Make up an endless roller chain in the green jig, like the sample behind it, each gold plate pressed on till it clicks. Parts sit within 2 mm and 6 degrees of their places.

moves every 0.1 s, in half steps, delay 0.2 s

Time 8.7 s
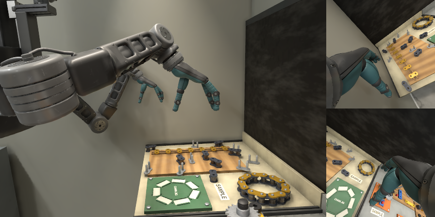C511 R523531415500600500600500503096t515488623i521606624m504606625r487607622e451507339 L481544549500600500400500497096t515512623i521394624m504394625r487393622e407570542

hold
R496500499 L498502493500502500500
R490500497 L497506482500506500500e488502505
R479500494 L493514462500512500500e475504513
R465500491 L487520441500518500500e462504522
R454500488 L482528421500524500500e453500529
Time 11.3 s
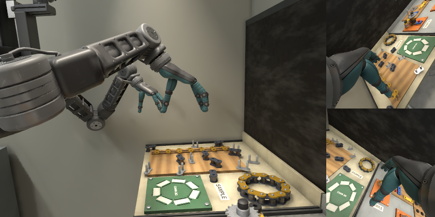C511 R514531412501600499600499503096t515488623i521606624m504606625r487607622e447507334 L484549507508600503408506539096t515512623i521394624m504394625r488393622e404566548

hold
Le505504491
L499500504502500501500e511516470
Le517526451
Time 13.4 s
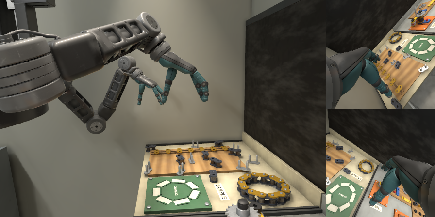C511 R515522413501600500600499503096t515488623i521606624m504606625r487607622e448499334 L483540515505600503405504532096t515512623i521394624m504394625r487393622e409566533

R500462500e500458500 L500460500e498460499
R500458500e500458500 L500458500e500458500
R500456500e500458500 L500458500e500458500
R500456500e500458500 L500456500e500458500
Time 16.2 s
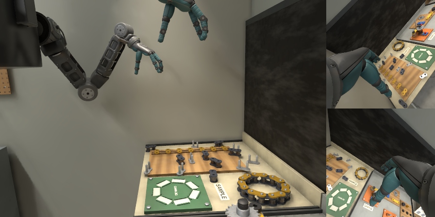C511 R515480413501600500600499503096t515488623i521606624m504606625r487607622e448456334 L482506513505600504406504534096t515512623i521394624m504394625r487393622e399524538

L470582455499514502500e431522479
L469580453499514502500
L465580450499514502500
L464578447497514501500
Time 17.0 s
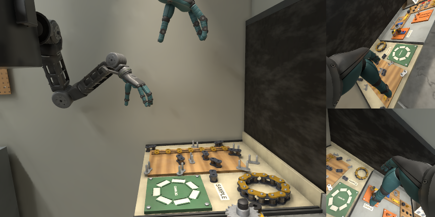C511 R515480413501600500600499503096t515488623i521606624m504606625r487607622e448456334 L469541493503600501415502552096t515512623i521394624m504394625r487393622e371531532

L460562440497518501500
L463552445499516502500e474504483
L465542450499514502500e480504483
L476528463499510502500e488502490
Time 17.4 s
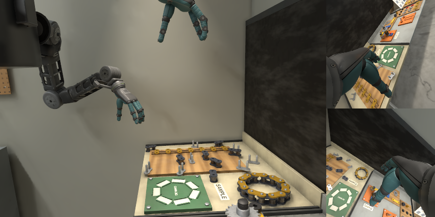C511 R515480413501600500600499503096t515488623i521606624m504606625r487607622e448456334 L460556479502600500422501563096t515512623i521394624m504394625r487393622e362531530

L486514479499506502500e495500494
L495504490
hold
hold
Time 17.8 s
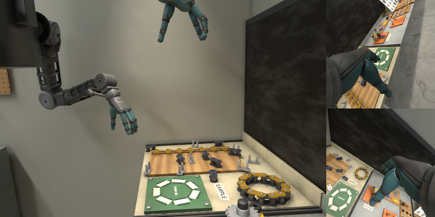C511 R515480413501600500600499503096t515488623i521606624m504606625r487607622e448456334 L455562471500600500427500569096t515512623i521394624m504394625r487393622e359532527

hold
hold
R499502502504500501500
R498508508510502503500
R493514515517504505500
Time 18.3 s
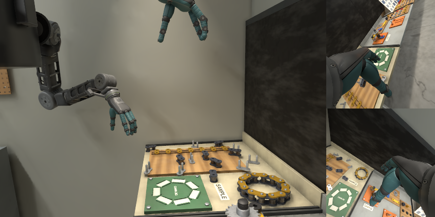C511 R515480413501600500600499503096t515488623i521606624m504606625r487607622e448456334 L454563471500600500428500569096t515512623i521394624m504394625r487393622e359532527

R490518520522506509500
R488520526530506511500
R484522531537508516500e488522484
R481524534544512520500e490524486
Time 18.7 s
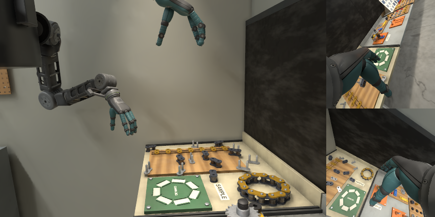C511 R513483417496599514600504500096t515488623i521606624m504606625r487607622e447459333 L455563471500600500428500569096t515512623i521394624m504394625r487393622e359532527

R481520536551516524500e484532483
R476518538556520528500e483540482
R476510537561524533500e477540478
R477506535565528539500e474548477
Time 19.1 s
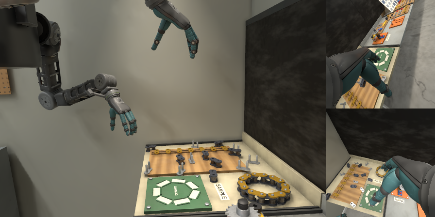C511 R508487426484586548598521495096t515488623i521606624m504606625r487607622e445465330 L454562471500600500428500569096t515512623i521394624m504394625r487393622e359532527

R480494530570532545500e470544476
R485488522572536552500e466544475
R491480510577538557500e462544474
R499474497579542564500
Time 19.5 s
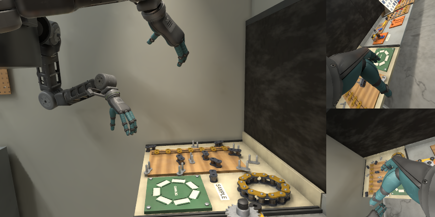C511 R503486435478546586584554493096t515488623i521606624m504606625r487607622e439474325 L455562471500600500428500569096t515512623i521394624m504394625r487393622e359532527

R508472480581544571500
R519474464583546576500
R527480446584546580500
R535486427587546583500
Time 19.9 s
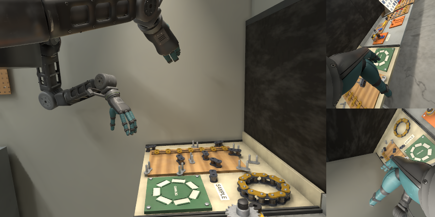C511 R505478433501483599548587514096t515488623i521606624m504606625r487607622e430484320 L455562471500600500428500569096t515512623i521394624m504394625r487393622e359532527

R541500408590548587500
R543516394592548589500
R541534381592548589500
R535550373595550586500
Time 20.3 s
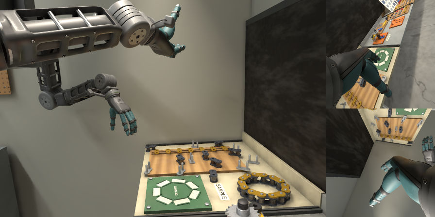C511 R515474415557446562505578563096t515488623i521606624m504606625r487607622e418491313 L455563471500600500428500569096t515512623i521394624m504394625r487393622e359532527

R524568367595552584500
R512584366597552580500e438500477
R500594366596554576500e442494478
R485600372594558569500e448488480
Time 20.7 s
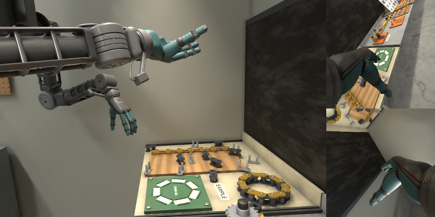C511 R523488385597477501503518598096t515488623i521606624m504606625r487607622e405492307 L455563471500600500428500569096t515512623i521394624m504394625r487393622e359532527

R471606382589560563500e452482479
R461604390585560556500e458476481
R450598399581562550500e464474482
R442592409574564544500e469472484
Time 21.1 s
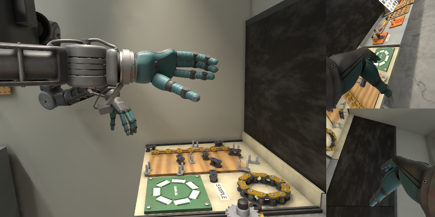C511 R519512356586539466548465580096t515488623i521606624m504606625r487607622e393490303 L455563471500600500428500569096t515512623i521394624m504394625r487393622e359532527

R437586418568566538500e476474489
R435576426561568532500e478474489
R433568433556568528500e483470488
R433562439549566524500e486472490
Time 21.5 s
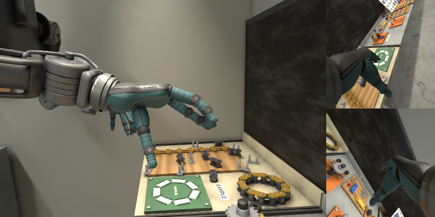C511 R505534337549581467587457524096t515488623i521606624m504606625r487607622e386484299 L455562471500600500428500569096t515512623i521394624m504394625r487393622e359532527

R434554444542566519500e492476493
R433546452536564518500
R434538457531560514500
R437534462524558511500
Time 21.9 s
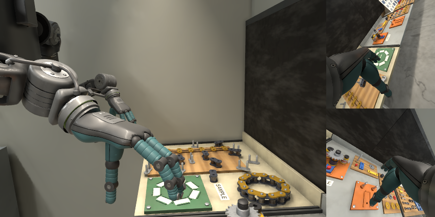C511 R490547324521596483590474466096t515488623i521606624m504606625r487607622e383478297 L455562471500600500428500569096t515512623i521394624m504394625r487393622e359532527

R439528467518554510500e499484497
R444524472514550509500e503480497
R449518474512546508500e503482497
R453514477508542507500e503488499
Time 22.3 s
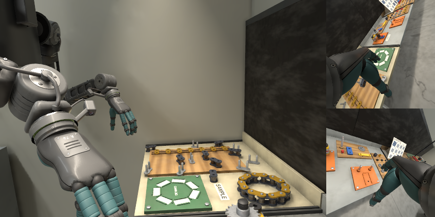C511 R476555317508600494569490428096t515488623i521606624m504606625r487607622e381473296 L454563471500600500428500569096t515512623i521394624m504394625r487393622e359532527

R457512483505536506500e503490499
R465508485503530505500
R471506487503524505500
R476504490501520504500
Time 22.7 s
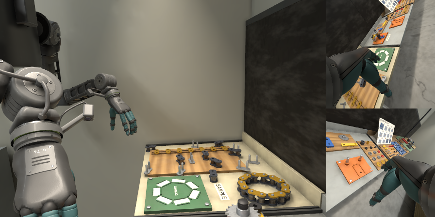C511 R466558312503600499545498411096t515488623i521606624m504606625r487607622e382469295 L455563471500600500428500569096t515512623i521394624m504394625r487393622e359532527

R483502493501514503500
R489502496502508501500
R494500498500504500500
hold
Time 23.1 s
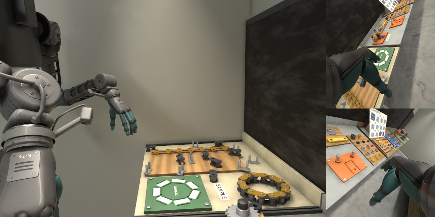C511 R461559311500600500533500406096t515488623i521606624m504606625r487607622e382467295 L454563471500600500428500569096t515512623i521394624m504394625r487393622e359532527

hold
R501500498
hold
B500500502
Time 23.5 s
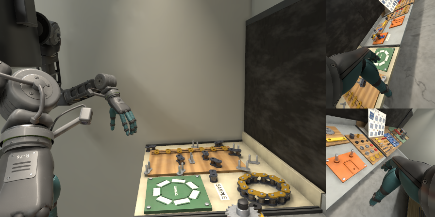C511 R461559310500600500532500405096t515488623i521606624m504606625r487607622e383466295 L455563471500600500428500569096t515512623i521394624m504394625r487393622e359532527

B501500507
B503500515
B505500523
B507500530
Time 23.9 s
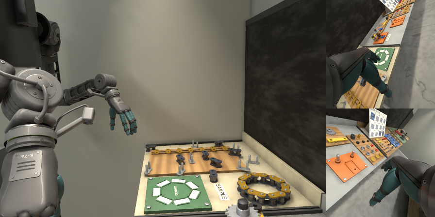C511 R463559312500600500533500406096t515488623i521606624m504606625r487607622e384466295 L454563472500600500427500568096t515512623i521394624m504394625r487393622e358532527

L500500500 B508500537
B510499544
B512498550
B513498555
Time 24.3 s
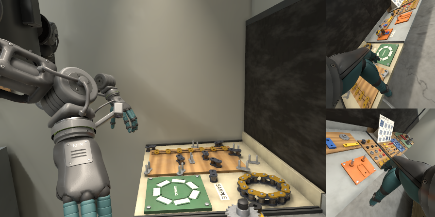C511 R477559322500600500542500409096t515488623i521606624m504606625r487607622e399466297 L454563481500600500420500560096t515512623i521394624m504394625r487393622e353532526

B514498561
B516497566
B518495571
B519494575
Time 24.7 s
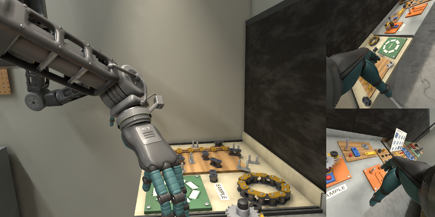C511 R502559342500600500557500418096t515488623i521606624m504606625r487607622e427467304 L451563494500600500411500546096t515512623i521394624m504394625r487393622e344532522

B519493578
B519491580
B519490582
B519489584
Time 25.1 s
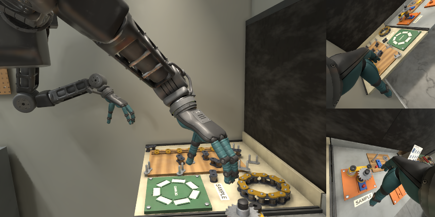C511 R529559374500600500574500433096t515488623i521606624m504606625r487607622e464467319 L445562510500600500403500525096t515512623i521394624m504394625r487393622e335532514

B519487585
B518486585
B516485583
B515484582
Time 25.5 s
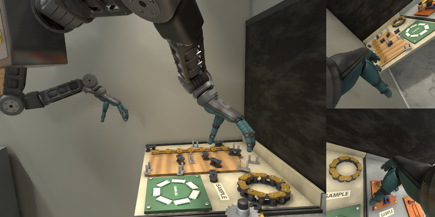C511 R550559412500600500589500454096t515488623i521606624m504606625r487607622e500467343 L434563523500600500400500499096t515512623i521394624m504394625r487393622e327532500

B514484580
B512484577
B510485574
B509486570
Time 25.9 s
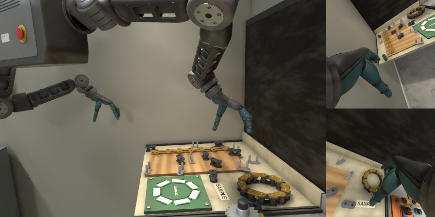C511 R561559451500600500597500477096t515488623i521606624m504606625r487607622e530467373 L422562531500600500403500475096t515512623i521394624m504394625r487393622e323532482

B507486565
B505487560
B505488555
B504490549
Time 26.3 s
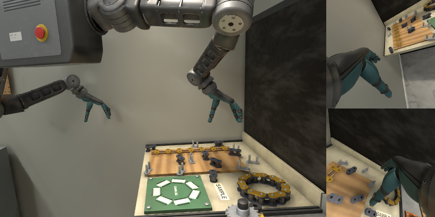C511 R562559483500600500600500497096t515488623i521606624m504606625r487607622e548467402 L409562533500600500410500456096t515512623i521394624m504394625r487393622e323532464

B502491542
B502493535
B502495529
B501496522
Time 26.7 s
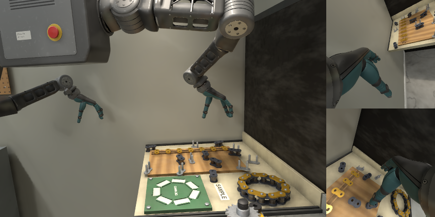C511 R559559504500600500599500511096t515488623i521606624m504606625r487607622e557467423 L400563532500600500417500444096t515512623i521394624m504394625r487393622e325532451

B500497514
hold
hold
hold
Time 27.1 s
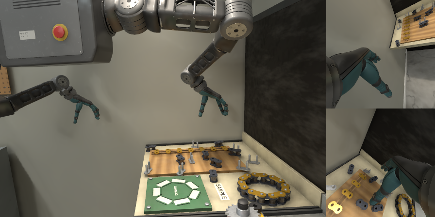C511 R556559513500600500599500517096t515488623i521606624m504606625r487607622e560466433 L397563531500600500421500439096t515512623i521394624m504394625r487393622e327532445

hold
hold
Ri499500500m500496500
Ri498500500m500476497r500484501
Ri496500500m501449480r500456492
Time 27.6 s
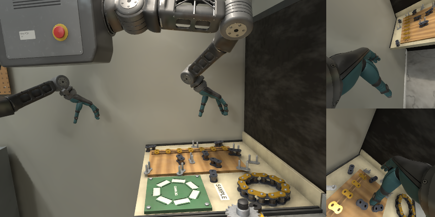C511 R556559513500600500599500517096t515488623i521606624m504606625r487607622e560466433 L397563531500600500421500439096t515512623i521394624m504394625r487393622e327532445

Ri495500500m502445456r502438465
Rm502466457r503453448
Rm501488474r502479458
Rm500497492
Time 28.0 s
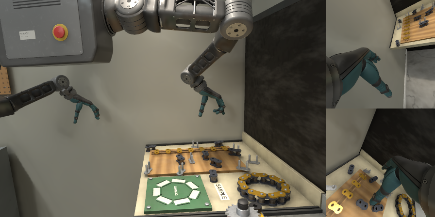C511 R556559513500600500599500517074t515488623i516605624m505548594r488549601e560466433 L397563531500600500421500439096t515512623i521394624m504394625r487393622e327532445

Rm500499495r500499493
Rt500503501i500497501r500500496
R504506493500504500500t500512501i500488501
R510514482500508500500t500511501i500488501e503480509
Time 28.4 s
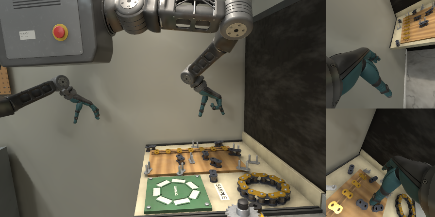C511 R556559513500600500599500517071t515488623i515604624m506543576r490539568e560466433 L397563531500600500421500439096t515512623i521394624m504394625r487393622e327532445

R519530464500516500500t500513500i500489499e504464520
R531546447500526500500t500511500i500490500e503468518
R541560429502534501500t500513500i500489500e502486507
R546568418502538501500t500506500i500495500e500506494
